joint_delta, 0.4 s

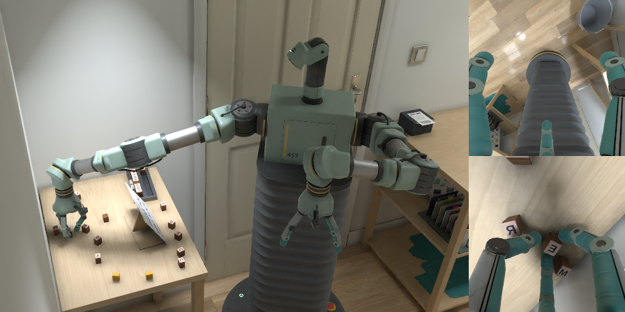R joints 72 58 133 35 54 82 119, 234 -792 28, 8 4 -100, 54 -84 1, 31, tips 0 -17 147, 23 13 147, -23 13 147. L joints 103 15 -81 88 -123 128 -30, 487 21 358, 0 0 -100, 50 -87 0, 142, tips 0 82 147, 71 -41 147, -71 -41 147. Torso joints 417. Base. Camera 1628 -70 1361, -82 -9 -56, -13 99 4

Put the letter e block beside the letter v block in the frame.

R498501501497500501501490t500500500i494496500m507496500 B500500500
